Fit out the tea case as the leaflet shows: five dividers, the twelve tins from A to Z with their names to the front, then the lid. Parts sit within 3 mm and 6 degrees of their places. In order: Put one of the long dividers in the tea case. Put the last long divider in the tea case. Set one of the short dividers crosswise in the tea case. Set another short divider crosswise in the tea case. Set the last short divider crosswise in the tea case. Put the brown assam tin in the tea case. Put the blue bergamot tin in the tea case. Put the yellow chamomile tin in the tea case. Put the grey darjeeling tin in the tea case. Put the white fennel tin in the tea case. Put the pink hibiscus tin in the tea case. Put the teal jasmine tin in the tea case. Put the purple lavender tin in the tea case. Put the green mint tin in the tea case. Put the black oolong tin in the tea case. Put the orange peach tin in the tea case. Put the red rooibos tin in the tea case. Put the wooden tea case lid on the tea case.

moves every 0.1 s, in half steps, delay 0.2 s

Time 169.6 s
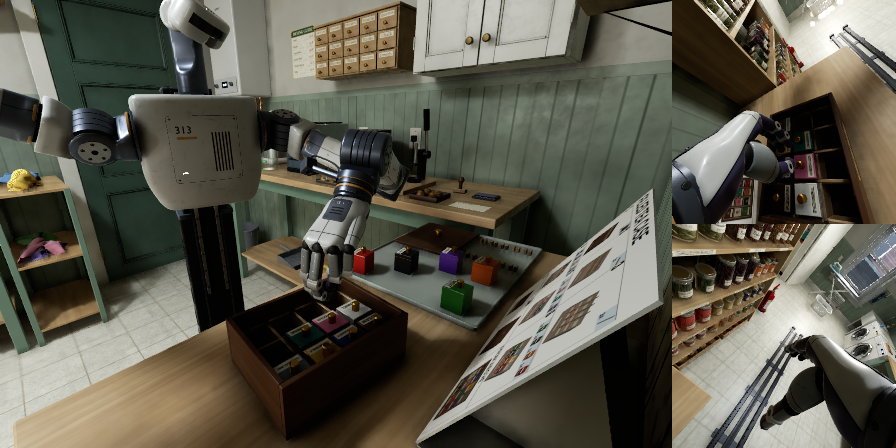C518 R374510332500600500443500418096t515488623i521606624m504606625r487607622l472604602e310481375 L497566362498600498545503589016t515469624i524438625m506438625r490460563l479461557e534543460

L588500584500466500500r500500502l500500501e532480608
L591500584501466501500l500500501
L591500584503466500500
L590502583503468500500
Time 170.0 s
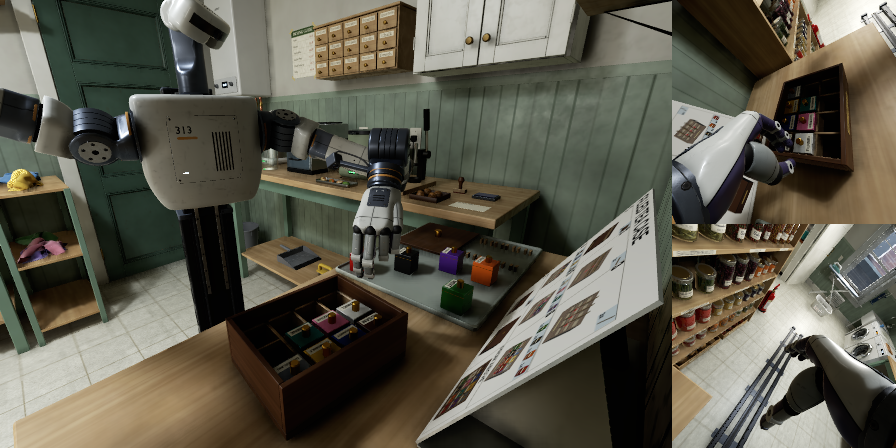C518 R373510332500600500443500418096t515488623i521606624m504606625r487607622l472604602e310481375 L515566378499600498523502597016t515469624i524438625m506438625r491460565l479461559e540539482

L590500583501468499500
L591500584500466500500
L588500584500466500500
L590500586503466500500
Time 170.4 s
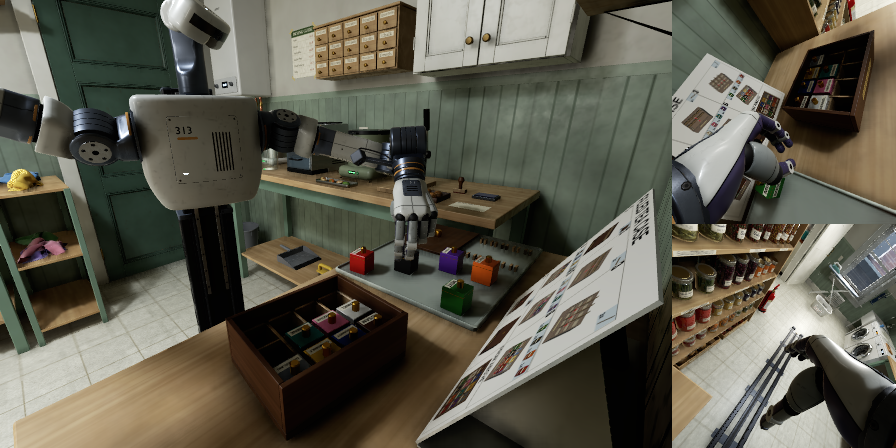C518 R374510332500600500443500418096t515488623i521606624m504606625r487607622l472604602e310481375 L533566395499600499500501600016t515469624i524438625m506438625r490460566l479461559e542533503

L591500584503468500500
L590504583501468499500
L590512583501466499500
L580526576500470500500
